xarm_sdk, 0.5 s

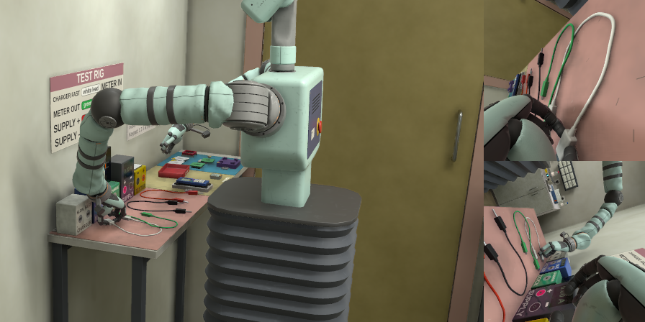R 429 -293 135, 42 30 -86, -7 95 30, 13, tips 14 21 91, 14 58 92, 5 37 62. L 466 27 -1, 32 -20 -93, 53 85 0, 6, tips 15 -25 90, 15 -51 91, 5 -37 54. Base. Camera -278 1605 651, 22 -94 -25, -97 -24 6
right.set_servo_cartesian([428.9, -293.1, 134.9, 160.7, 25.1, 175.7])
right.set_gripper_position(140)
right.move_thumb(14.0, 21.4, 90.7)
right.move_index(14.1, 57.8, 91.6)
right.move_middle(5.4, 36.7, 62.3)
left.set_servo_cartesian([466.0, 27.4, -0.6, -180.0, 22.0, 147.8])
left.set_gripper_position(62)
left.move_thumb(14.7, -25.3, 90.1)
left.move_index(15.2, -50.9, 91.1)
left.move_middle(5.4, -36.7, 54.2)
base.move(0.0, 0.0, 0.0)

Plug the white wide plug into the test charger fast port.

right.set_servo_cartesian([428.8, -267.6, 134.5, 160.7, 25.1, 175.7])
right.set_gripper_position(142)
right.move_thumb(13.9, 21.2, 90.8)
right.move_index(13.7, 57.9, 91.6)
right.move_middle(5.4, 36.8, 61.7)
left.set_servo_cartesian([460.2, 27.3, 9.6, -180.0, 22.0, 147.8])
left.set_gripper_position(0)
left.move_thumb(14.9, -30.8, 87.5)
left.move_index(16.1, -45.3, 88.5)
left.move_middle(5.4, -37.7, 52.4)
base.move(-0.2, -0.2, 0.0)
